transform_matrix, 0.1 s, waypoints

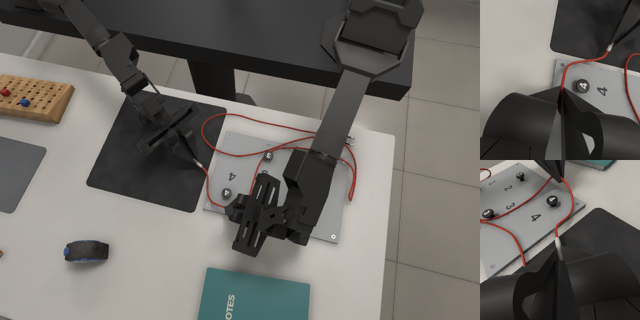R 485 139 829, 37 61 -70, 87 -49 5, 5. L 580 258 837, -11 -58 -80, -99 9 7, 3. Camera 707 329 1467, -35 -12 -93, -26 97 -3
right matrix: 0.312 0.873 0.375 0.485 0.631 -0.485 0.605 0.139 0.710 0.048 -0.703 0.829; gripper: 0.005
left matrix: -0.030 -0.994 -0.109 0.580 -0.807 0.088 -0.584 0.258 0.590 0.071 -0.804 0.837; gripper: 0.003

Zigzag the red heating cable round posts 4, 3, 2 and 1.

right matrix: 0.315 0.877 0.362 0.485 0.638 -0.478 0.603 0.139 0.702 0.041 -0.711 0.825; gripper: 0.000
left matrix: -0.031 -0.994 -0.103 0.580 -0.806 0.086 -0.586 0.258 0.591 0.065 -0.804 0.833; gripper: 0.000
